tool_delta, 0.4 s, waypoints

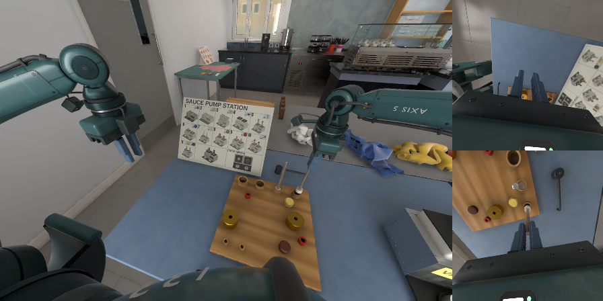R 274 338 349, 0 100 0, 34 0 94, 9. L -245 258 305, 0 100 0, 34 0 94, 17. Base. Camera 518, 0 63 78, 100 0 0

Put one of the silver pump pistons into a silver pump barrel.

R431488429500500500492 L500500500 B500500500
